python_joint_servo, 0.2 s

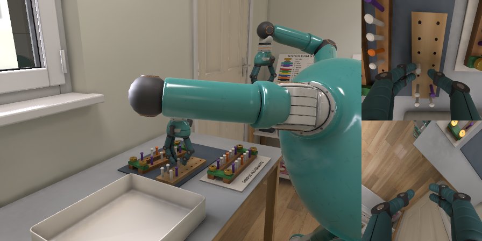R joints 119 112 -59 125 121 -105 0, 349 -348 252, -1 0 -100, 68 74 -1, 29, tips 0 -24 145, 12 23 147, -12 23 147. L joints 113 66 -82 114 -87 81 -108, 468 147 51, 0 0 -100, -100 3 0, 23, tips 0 20 146, 12 -19 147, -12 -20 147. Torso joints 357. Base. Camera -55 900 445, 54 -80 -27, -83 -56 -2
right.servo_j([2.070, 1.949, -1.031, 2.187, 2.113, -1.835, 0.000])
right.gripper.move(0.029)
right.move_thumb(0.000, -0.024, 0.145)
right.move_index(0.012, 0.023, 0.147)
right.move_middle(-0.012, 0.023, 0.147)
left.servo_j([1.973, 1.154, -1.431, 1.998, -1.512, 1.413, -1.893])
left.gripper.move(0.023)
left.move_thumb(0.000, 0.020, 0.146)
left.move_index(0.012, -0.019, 0.147)
left.move_middle(-0.012, -0.020, 0.147)
torso.move(0.357)
base.move(0.000, 0.000, 0.000)

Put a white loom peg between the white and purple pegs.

right.gripper.move(0.030)
right.move_thumb(0.000, -0.023, 0.145)
left.servo_j([2.001, 1.162, -1.408, 1.997, -1.475, 1.445, -1.897])
left.gripper.move(0.018)
left.move_thumb(0.000, 0.018, 0.146)
left.move_index(0.012, -0.017, 0.147)
left.move_middle(-0.012, -0.018, 0.147)
